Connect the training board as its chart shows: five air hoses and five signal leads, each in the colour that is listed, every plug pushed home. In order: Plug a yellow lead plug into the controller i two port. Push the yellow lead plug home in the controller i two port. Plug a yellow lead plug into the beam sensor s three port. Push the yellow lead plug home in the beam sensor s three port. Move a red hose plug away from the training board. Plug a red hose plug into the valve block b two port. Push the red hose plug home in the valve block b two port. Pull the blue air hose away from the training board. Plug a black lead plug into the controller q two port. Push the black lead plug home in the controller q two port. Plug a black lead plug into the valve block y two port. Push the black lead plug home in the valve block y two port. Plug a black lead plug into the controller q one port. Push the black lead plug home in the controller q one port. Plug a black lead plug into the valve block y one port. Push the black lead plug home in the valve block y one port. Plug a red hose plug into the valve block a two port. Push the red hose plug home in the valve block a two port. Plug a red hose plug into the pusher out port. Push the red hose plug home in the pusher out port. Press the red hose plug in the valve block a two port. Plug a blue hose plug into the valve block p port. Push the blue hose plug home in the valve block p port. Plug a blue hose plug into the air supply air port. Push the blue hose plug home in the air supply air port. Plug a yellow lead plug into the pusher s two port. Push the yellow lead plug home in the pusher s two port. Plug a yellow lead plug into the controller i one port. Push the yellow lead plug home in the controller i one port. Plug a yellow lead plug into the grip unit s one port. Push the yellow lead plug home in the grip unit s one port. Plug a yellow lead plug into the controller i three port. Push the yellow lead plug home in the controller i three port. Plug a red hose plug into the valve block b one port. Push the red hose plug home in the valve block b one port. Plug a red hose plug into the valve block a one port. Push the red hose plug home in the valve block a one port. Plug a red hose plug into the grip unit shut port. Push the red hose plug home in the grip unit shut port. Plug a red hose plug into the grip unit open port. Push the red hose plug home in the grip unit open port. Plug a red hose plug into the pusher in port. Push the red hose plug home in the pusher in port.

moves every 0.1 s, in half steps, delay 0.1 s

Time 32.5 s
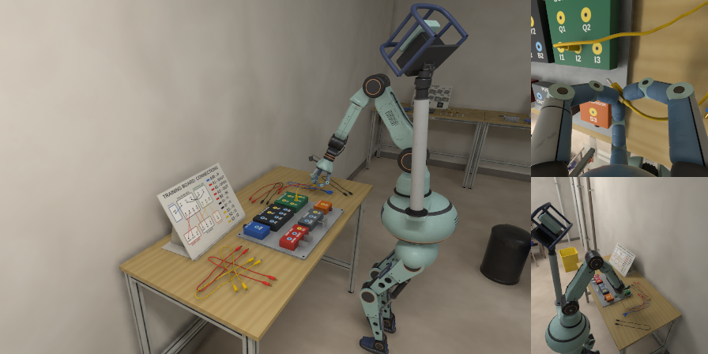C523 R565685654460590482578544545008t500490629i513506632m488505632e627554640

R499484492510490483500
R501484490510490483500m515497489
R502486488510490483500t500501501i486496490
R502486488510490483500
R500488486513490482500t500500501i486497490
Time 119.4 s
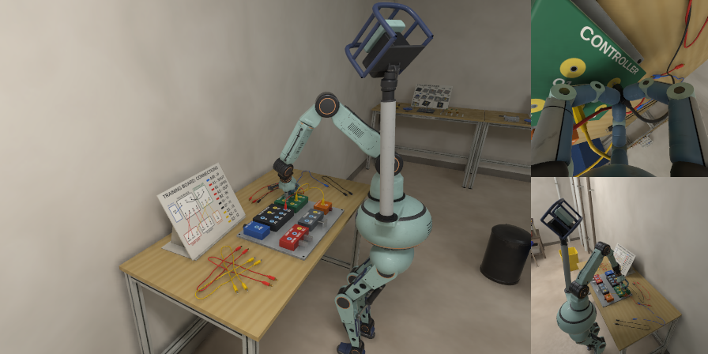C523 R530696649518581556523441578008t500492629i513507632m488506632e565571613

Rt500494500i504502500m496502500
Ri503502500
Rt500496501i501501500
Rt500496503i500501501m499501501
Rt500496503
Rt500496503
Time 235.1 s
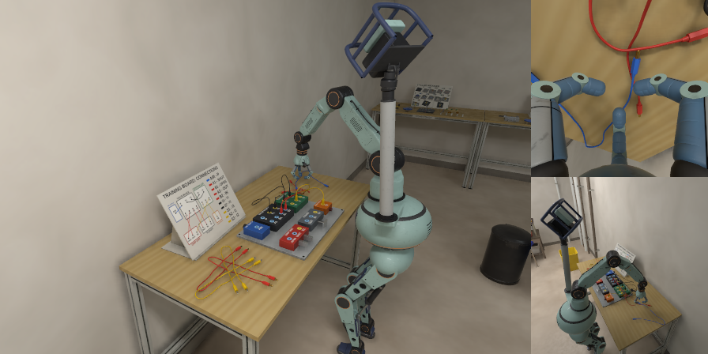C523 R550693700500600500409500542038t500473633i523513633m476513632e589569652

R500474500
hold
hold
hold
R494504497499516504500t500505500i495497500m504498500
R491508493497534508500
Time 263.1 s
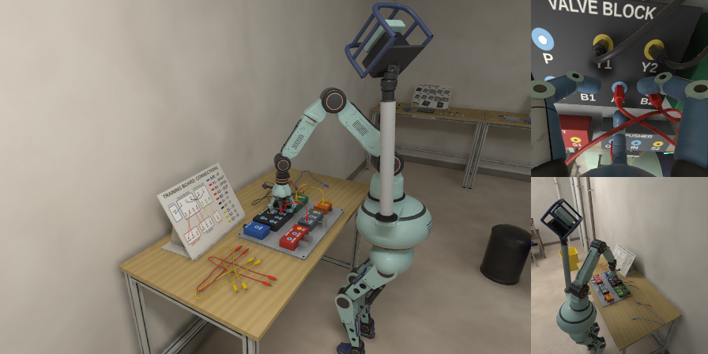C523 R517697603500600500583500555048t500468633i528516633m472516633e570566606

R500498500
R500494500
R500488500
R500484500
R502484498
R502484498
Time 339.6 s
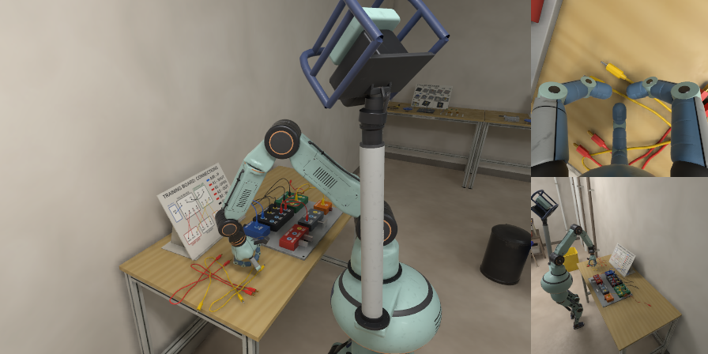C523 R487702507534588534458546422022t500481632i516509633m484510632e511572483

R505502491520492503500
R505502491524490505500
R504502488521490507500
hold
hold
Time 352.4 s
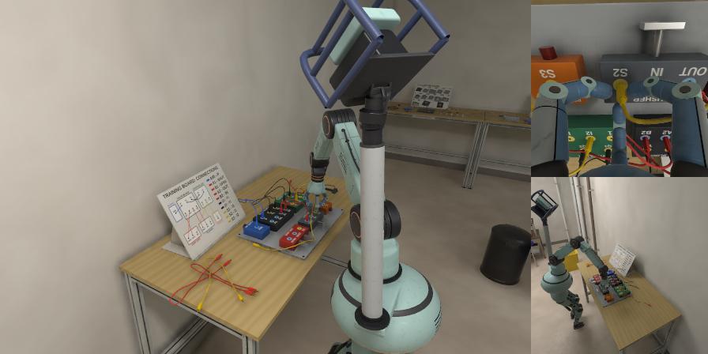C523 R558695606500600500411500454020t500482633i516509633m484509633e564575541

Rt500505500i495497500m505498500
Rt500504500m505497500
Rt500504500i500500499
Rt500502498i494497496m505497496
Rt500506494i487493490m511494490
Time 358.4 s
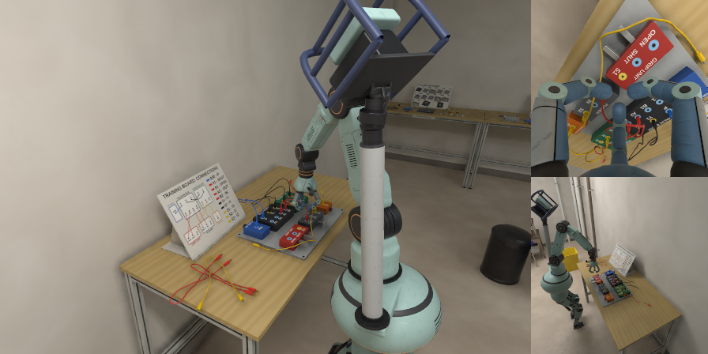C523 R538674558500600500409500541022t500481632i516509632m484509633e559548503

hold
hold
hold
R511510510498488500500
R524522517498474500500
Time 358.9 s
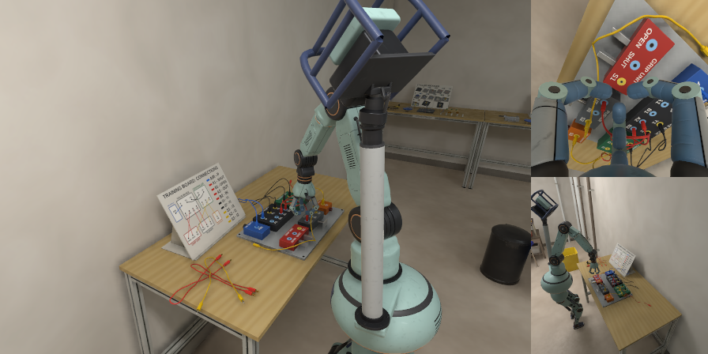C523 R537675558500600501410500544022t500481632i516509632m484509633e559549503

R529526522500470500500
R528524520500470500500
R528524520500470500500
R526526520500470500500
R515534512502482500500
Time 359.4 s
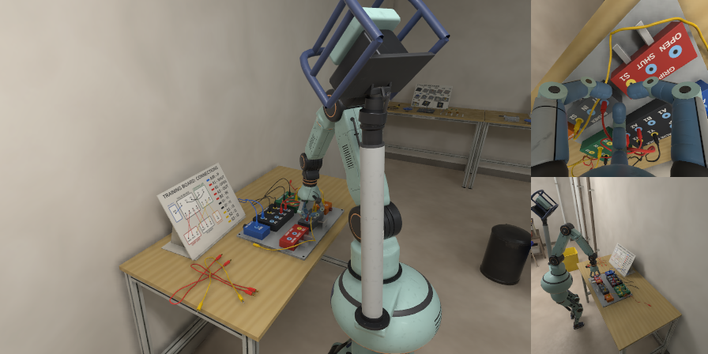C523 R545683564500600499401500517022t500481632i516509632m484509633e559553512

R506544503
R500544500
R500540500
R500536500
R500532500
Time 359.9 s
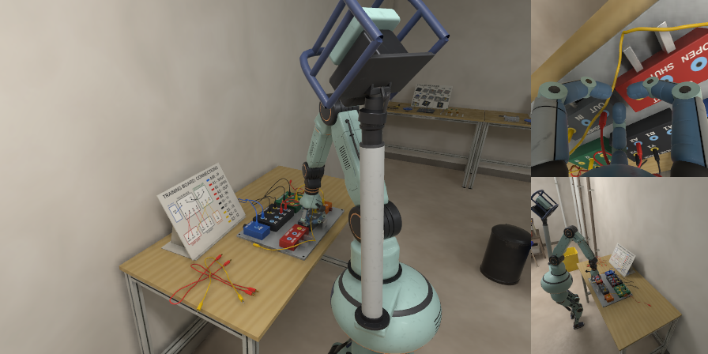C523 R546692565500600500401500512022t500481632i516509632m484509633e557557519

R500520500500500500500
R500510498
hold
hold
hold
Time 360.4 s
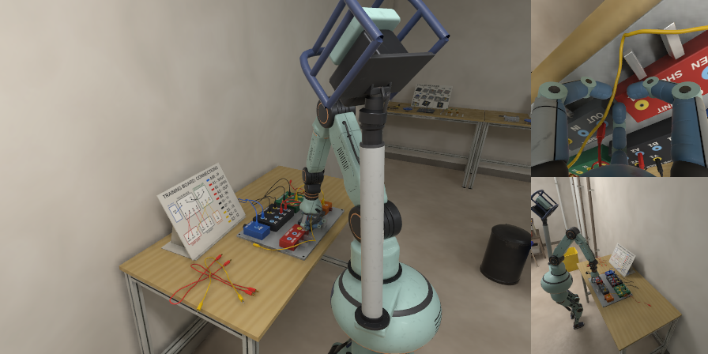C523 R546697565500600500401500512022t500481632i516509632m484509633e556560522

Rt500505501i496498501m505498500
hold
Rt500505500i496498500m505497500
Rt500505500i495497500m505497500
Rt500505500i495497500m505497500
Rt500505500i495497500m505497500
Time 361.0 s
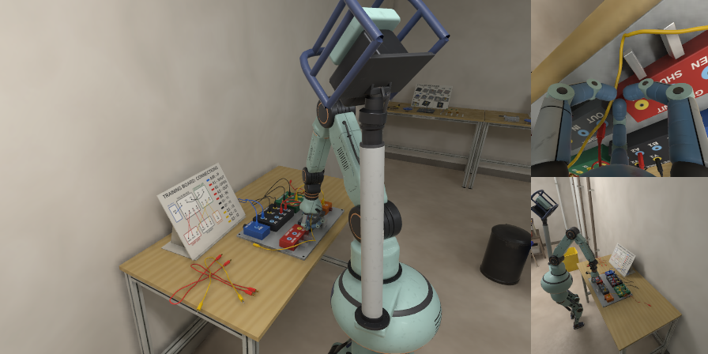C523 R546697565500600500401500512008t500488633i511507633m490506633e556560522

Rt500505499i495497499m505497499
Rt500506499i495497499m505497499
Rt500506499i495497499m506497499
Rt500506499i495497499
Rt500503498i494496499m502498498
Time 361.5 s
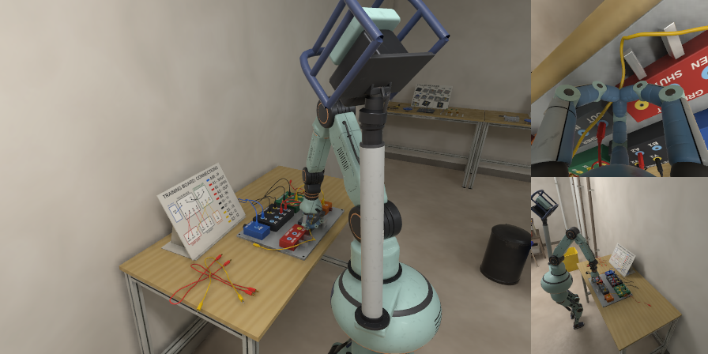C523 R546697565500600500401500512000t500493635i506504635m493505636e556560522

Rt500504497i497498497m504497496
Rt500507495i493496494m509494493
Rt500510493i489493490m513492490
Rt500512491i487492488m515491487
Ri487492489
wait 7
R500498500
R500488500
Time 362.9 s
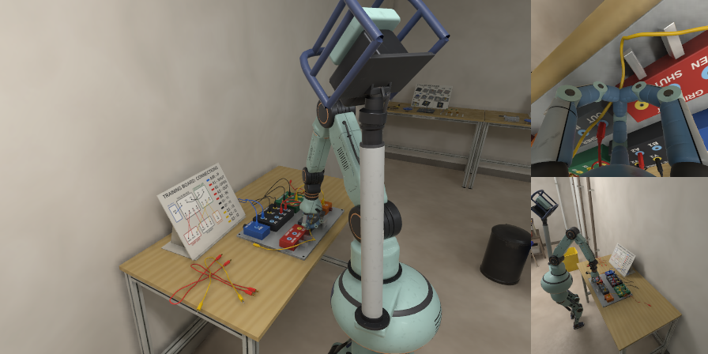C523 R546697565500600500401500512000t500493635i505504634m493505635e556560522

R500474500
R500460500
R500448500
R500456500
R500478500
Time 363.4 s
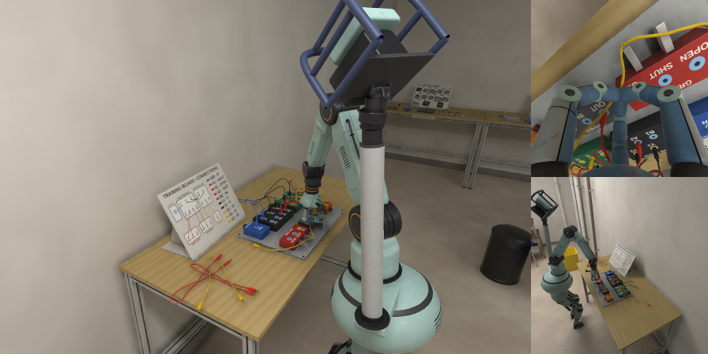C523 R546687565500600500401500512000t500493635i505504634m493505635e559554515

hold
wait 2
R500500500
hold
R500502500
hold
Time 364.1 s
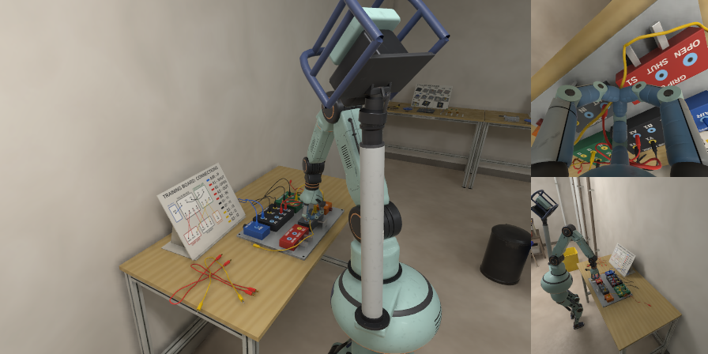C523 R546686565500600500401500512000t500493635i505504634m493505635e559554515

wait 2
Rt500509492i490493490m513492489
Rt500501496i498498495m504497494
Rt500491498i508504498m494503497
Rt500488499i511506499m490505498
Rt500488501m489506500
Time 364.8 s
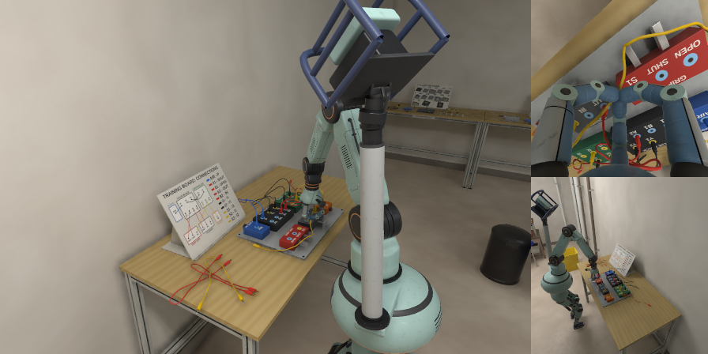C523 R546686565500600500401500512009t500486633i511506631m489506632e559554515

Rt500494500m494504501
hold
Rt500501499
hold
hold
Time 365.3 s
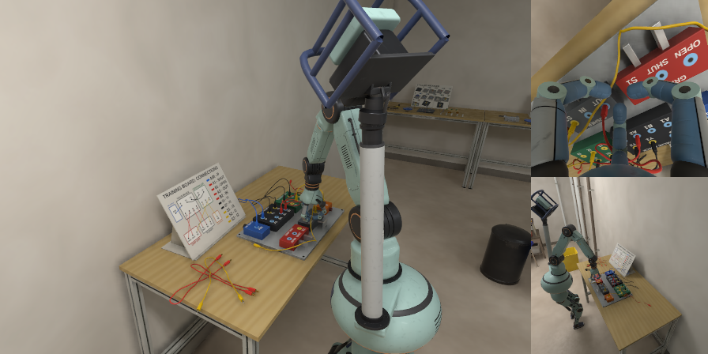C523 R546686565500600500401500512022t500481632i516509632m484510633e559554515

R502502502m500499500
R505506507
R509508511
R511510512
R507508507
hold
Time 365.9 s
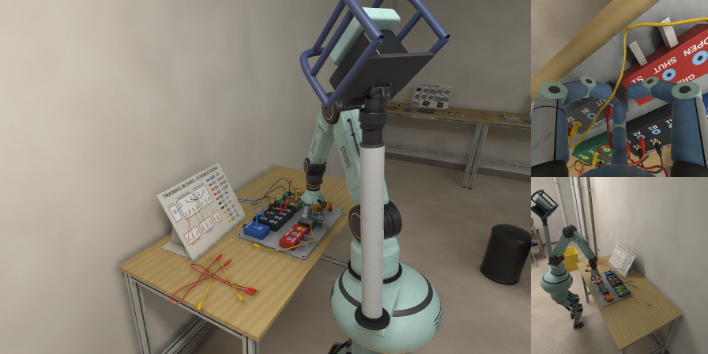C523 R548688567500600500401500512022t500481632i516509632m483509633e559555517

hold
hold
R500510502
R499522504
R499532504
R500534500
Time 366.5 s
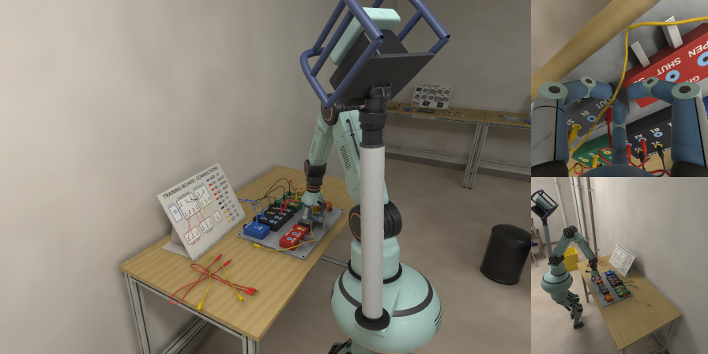C523 R548691568500600500401500512022t500481632i516509632m484509633e558558520

R500534500
R500528500
R500520500
R500512500
hold
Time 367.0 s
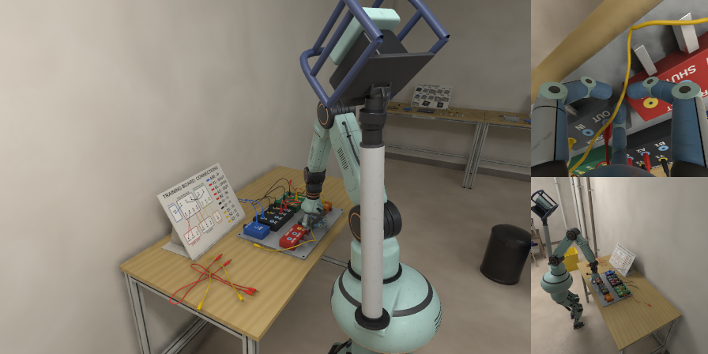C523 R548699568500600500401500512022t500481632i516509632m484509633e557561525

hold
hold
Rt500505500i496498500m504498500
hold
Ri496498500m505498500
Rt500504500i496498500m505498500
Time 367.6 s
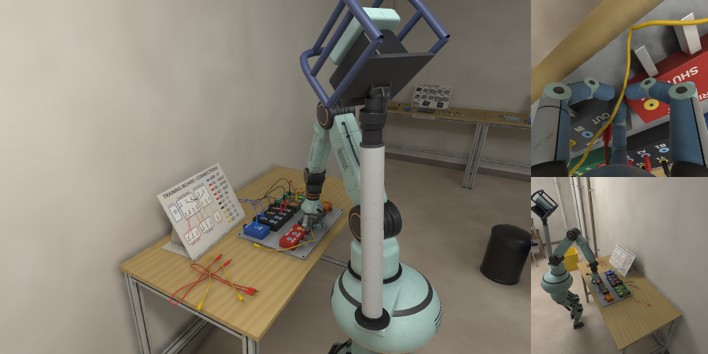C523 R548699568500600500401500512013t500486632i513508632m487507633e557561525

Rt500504500i496498500m504497500
Rt500504500i496497500m504497500
Rt500504500i496497500m504497500
Rt500504500i495497500m505497500
Rt500505500i495497499m505497499
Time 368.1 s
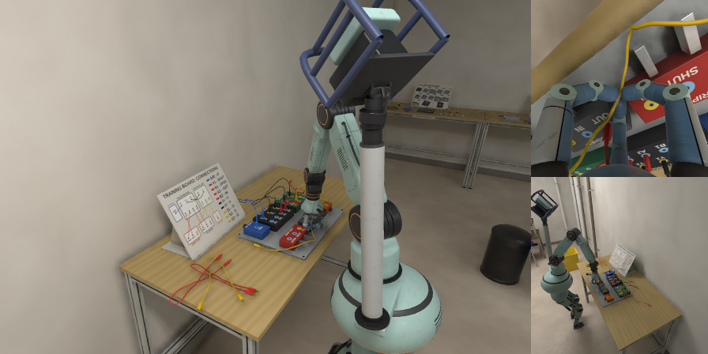C523 R548699568500600500401500512004t500490633i509505634m492505633e557561525

Rt500501499i494496498m503498499
Ri493496498m501499499
Rt500504498i495497496m504497497
Rt500508496i492496493m508495494
Rt500510494i488494489m512493491
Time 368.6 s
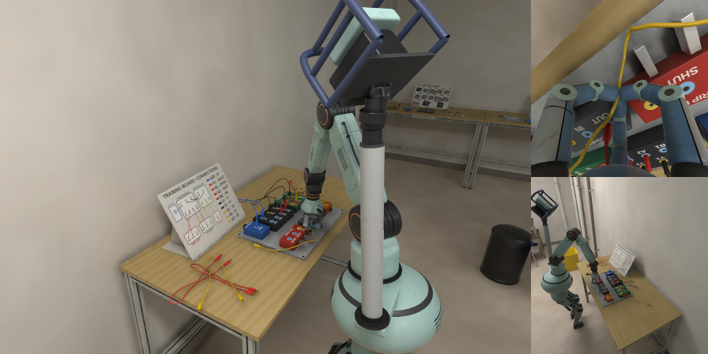C523 R548699568500600500401500512000t500491633i507505635m494504633e557561525

Rt500510493i487492488m512492490
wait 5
R500498500
R500494500
R499484496
R497472492
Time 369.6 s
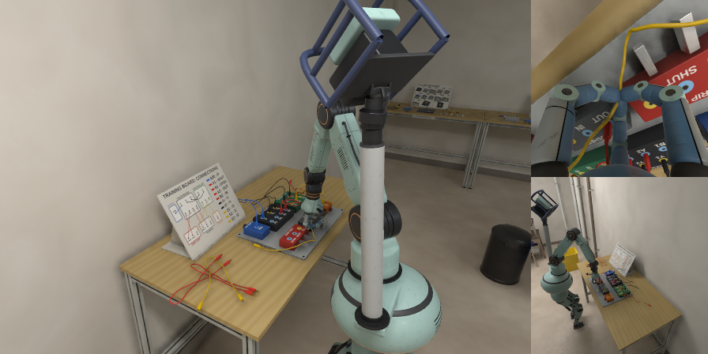C523 R548698568500600500401500512000t500492633i507505634m495504632e557560524

R496458481
R492446469
R492454469
R496478481
hold
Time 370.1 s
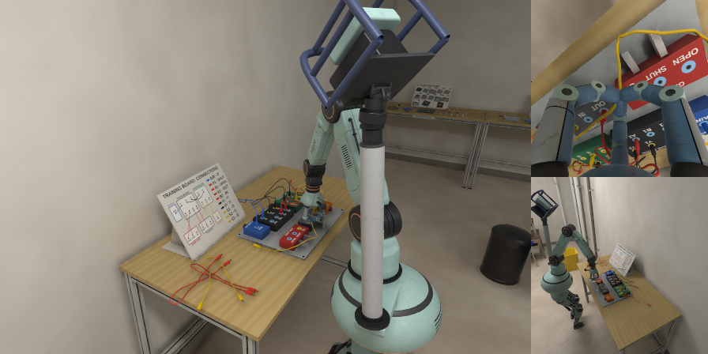C523 R547687562500600500401500512000t500492633i507505634m495503632e559554514

hold
hold
Ri505502504
hold
hold
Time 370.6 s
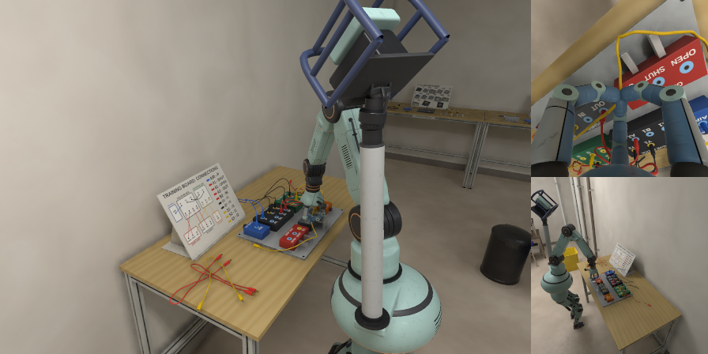C523 R547687562500600500401500512000t500492633i508506635m495504632e559553513

Rm510493491
Ri503500503
Ri502501502
Ri502501502
Ri502501502
Ri502501502
Ri502501502
Ri502501502
Ri502501502
Rt500494501i495497491m495500501
Rt500481501i505503490m481508500
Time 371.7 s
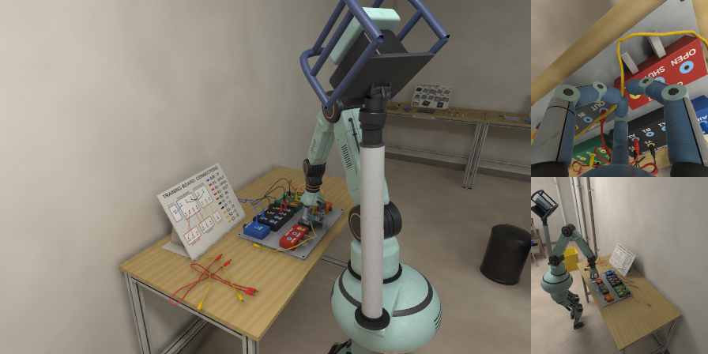C523 R547687562500600500401500512004t500494632i515509643m496505632e559553513

Rt500467501i516509495m469515502
Rt500471502m470516501
Rt500488502m487508502
Rt500501502m499501502
Rm505498501
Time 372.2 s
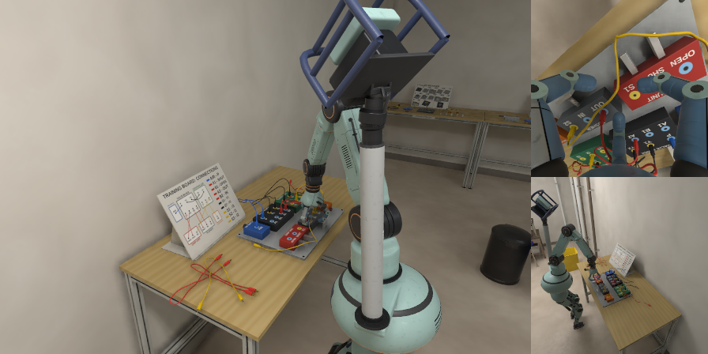C523 R547687562500600500401500512058t500462635i529517636m465519635e559553513

hold
R500498500m502499500
R500488500
R498478500500498500500
R482470498499490504500
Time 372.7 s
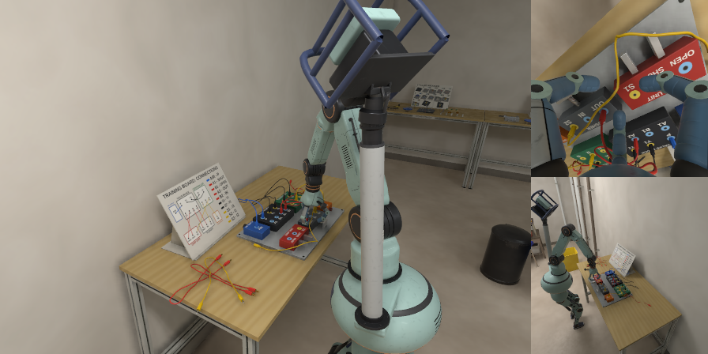C523 R547685562500600500401500511053t500465636i530517636m470517635e560552511

R459468490497482508500
R429480484497478510500
R404494479496476512500
R390500477496478512500
R382502474496478512500
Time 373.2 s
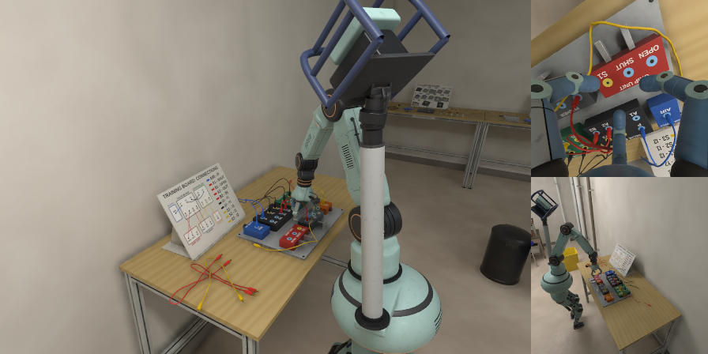C523 R532680558494600497400493496053t500465636i530517636m470517635e557551508

R383506472496480512500
R382510474498480512500
R384524474500480512500
R390536475498480512500
R418540483498482512500
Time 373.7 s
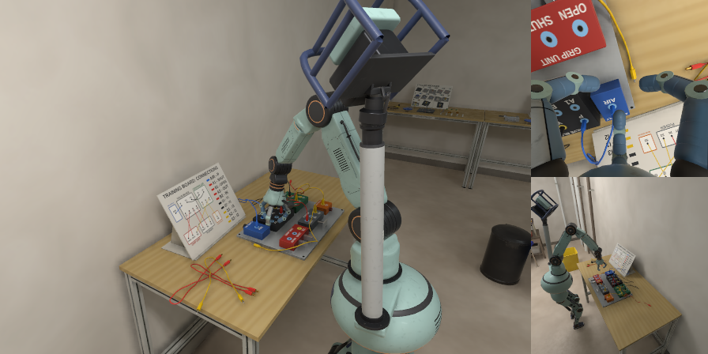C523 R498684550485599493405484475053t500465636i530517636m470517635e542558510

R449540489501486510500
R469558494501488510500
R474574495501486510500
R484552498
R496518499
